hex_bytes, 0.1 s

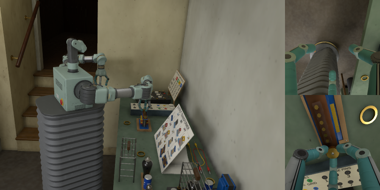R 78 816 1784, 0 100 -1, -74 1 68, 21, tips 0 -19 146, 18 7 146, -14 10 146. L -308 730 2038, 1 100 1, 84 -1 54, 81, tips 0 48 146, 42 -25 146, -42 -24 147. Base. Camera 1779, 3 36 93, 100 -8 0

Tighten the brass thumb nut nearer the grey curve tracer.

800800800800800800F578008008007F380C7F38008008008008008008008008006F0800800800800800800800800800800800800
